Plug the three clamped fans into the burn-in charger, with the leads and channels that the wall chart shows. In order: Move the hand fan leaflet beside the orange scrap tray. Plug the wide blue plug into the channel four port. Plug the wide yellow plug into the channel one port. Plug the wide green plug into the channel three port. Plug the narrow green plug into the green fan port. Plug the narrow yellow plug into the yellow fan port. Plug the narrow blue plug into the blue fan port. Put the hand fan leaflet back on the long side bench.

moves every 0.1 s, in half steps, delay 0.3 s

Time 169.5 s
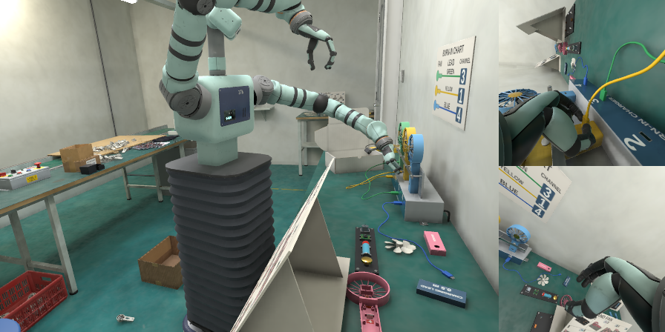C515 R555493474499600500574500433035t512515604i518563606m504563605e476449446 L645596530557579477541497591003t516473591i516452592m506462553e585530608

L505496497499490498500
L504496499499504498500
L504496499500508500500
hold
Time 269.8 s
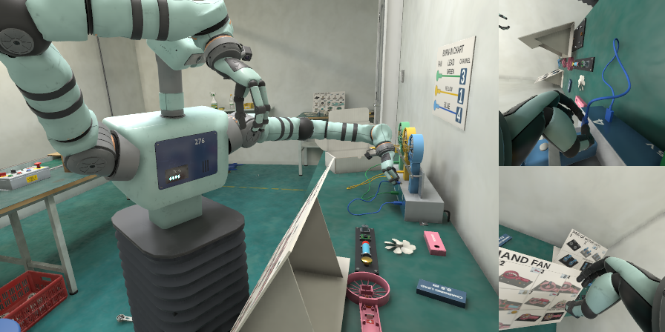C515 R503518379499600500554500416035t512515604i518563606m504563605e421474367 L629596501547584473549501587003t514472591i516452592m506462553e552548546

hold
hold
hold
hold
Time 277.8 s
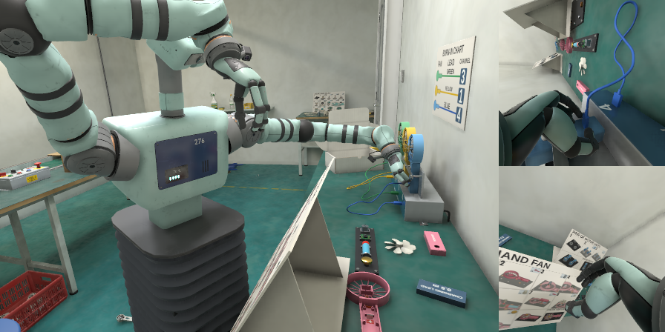C515 R502518379499600500554500416035t512515604i518563606m504563605e421474367 L636595496557579479539496592014t516480591i515444592m506462558e553550546

L482466505496502501500
L465442505492500503500t500499500
L442418496495498503500
L426408478501496504500
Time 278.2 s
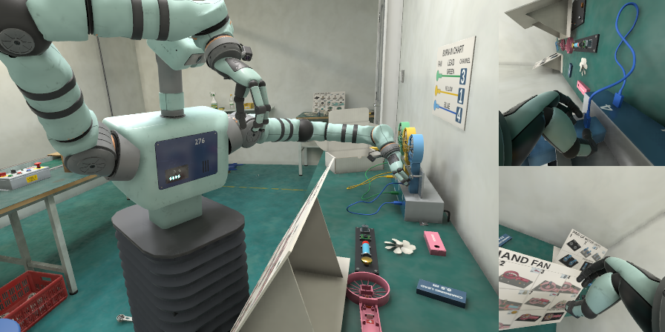C515 R503518378499600500554500416035t512515604i518563606m504563605e421474367 L634593496557579478539498592013t513479590i514443592m506463562e551548547

Re503500501 L422408454502492506500t501500500e468458532
L424412438503490508500e479466519
L426414434503490508500
L426416434501490509500
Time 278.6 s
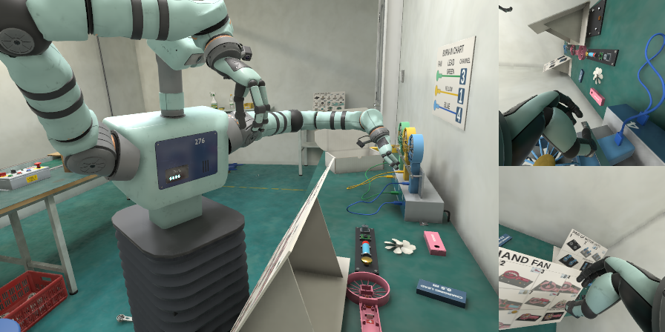C515 R502517379499600500554500416035t512515604i518563606m504563605e421474367 L620575492556580479535500594012t514478590i514443592m506463562e543539557

L426418434500490507500
L425414433500490507500
L423414434501490509500
L424416436501490509500
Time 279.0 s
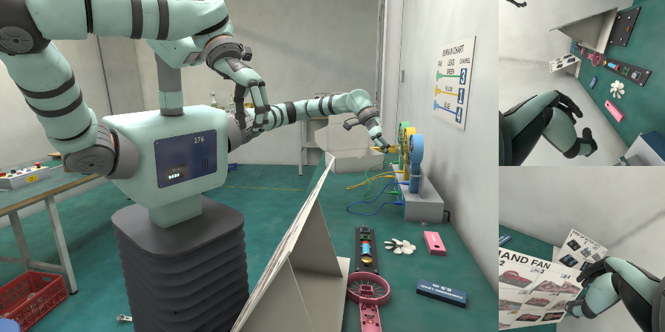C515 R503518378499600500554500416035t512515604i518563606m504563605e421473367 L607559479553583485528499596013t514478590i514443592m506463562e541533558

L426416434500490507500
L426416434500490507500
L426416434500490507500
L424416436500490507500
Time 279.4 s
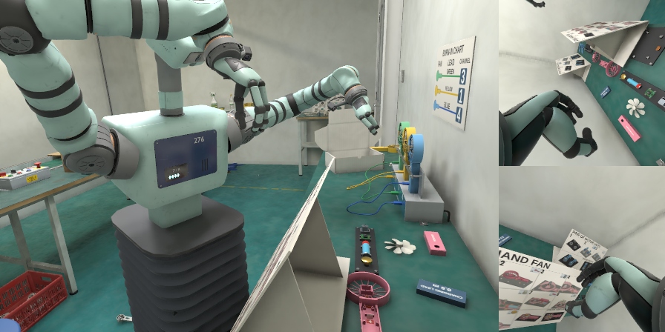C515 R502518379499600500554500416035t512515604i518563606m504563605e421473367 L591541465549586490520499598013t514478590i514443592m506463562e545525554

L425416437500490507500
L434424443500490507500
L449442457501492504500e510456447
L467464474499496503500
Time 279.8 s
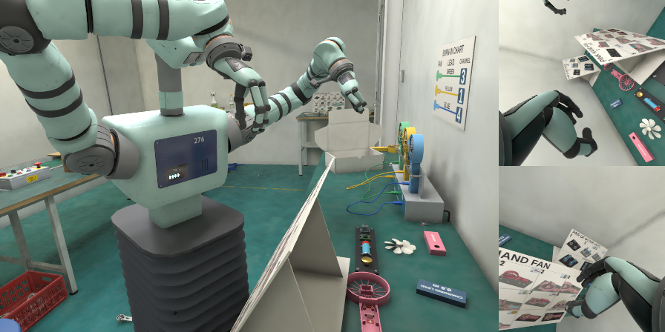C515 R503518379499600500554500416035t512515604i518563606m504563605e421473367 L575523451545589495512500599013t514478590i514443592m506463562e551514544

L485484489
hold
hold
hold
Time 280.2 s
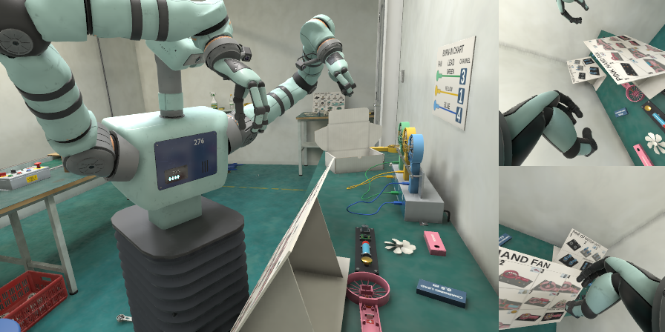C515 R502518378499600500554500416035t512515604i518563606m504563605e421474367 L565513442542591498507499600013t514478590i514443592m506463562e553504532

hold
hold
B501495507
L497496502 B502486519
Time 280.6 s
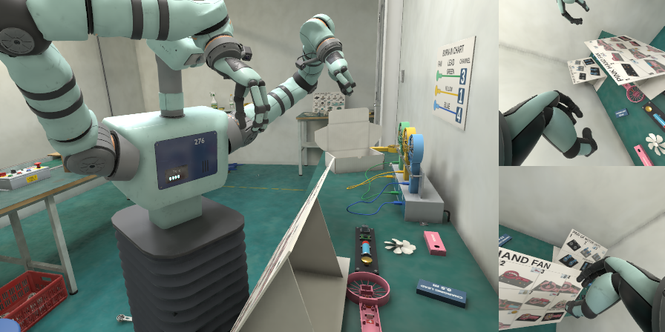C515 R503518379499600500554500416035t512515604i518563606m504563605e421474367 L565513443542591497507500600013t514478590i514443592m506463562e553503532

B503476534
B505467547
B506459557
L494496495 B507453565
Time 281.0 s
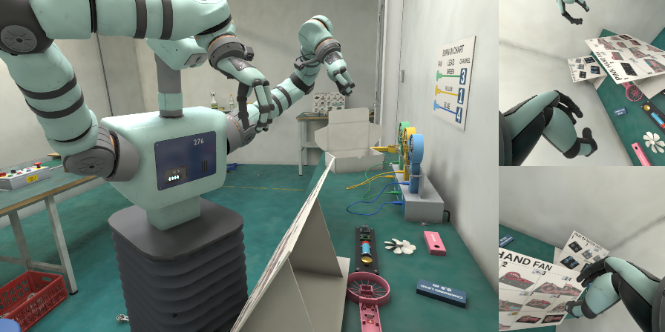C515 R504518379499600500558500418035t512515604i518563606m504563605e422474364 L565513445542591499503500600013t514478590i514443592m506463562e550503533

B508450570
B509449572
B509450570
B508454565
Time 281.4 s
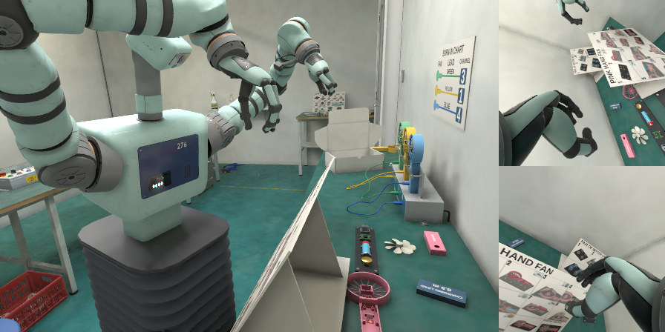C515 R507517375500600500573500432035t512515604i518563606m504563605e432474344 L552513453542590508482500598013t514478590i514443592m506463562e519503537

B506460557
B505467546
B503476533
B502486519
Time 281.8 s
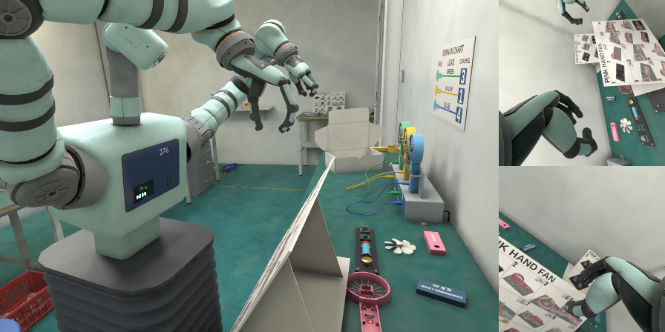C515 R512518373500600500585500448035t512515604i518563606m504563605e444474328 L541513458540590516463500593013t514478590i514443592m506463562e492503535

hold
hold
hold
hold
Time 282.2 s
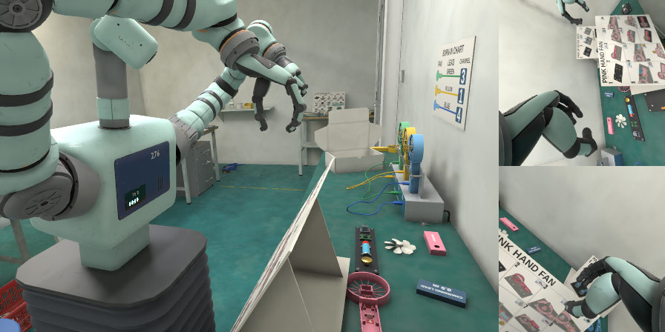C515 R514518373500600500589500454035t512515604i518563606m504563605e449474323 L537513459538590519457500590013t514478590i514443592m506463562e483503533

hold
hold
hold
hold
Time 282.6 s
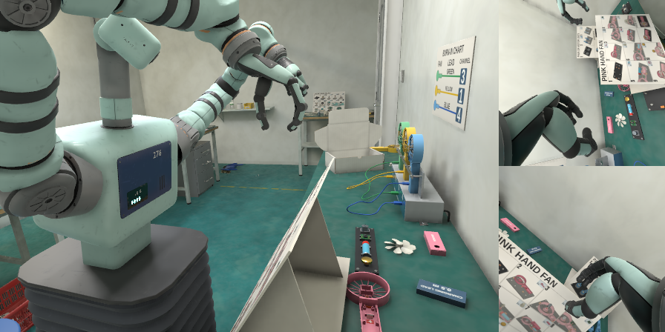C515 R514518374500600500589500454035t512515604i518563606m504563605e449474324 L537513461538591518457500590013t514478590i514443592m506463562e483503533

hold
R534522496500494500500t500496500i500505500m500505500
R569548491500488500500
R584558488502484499500
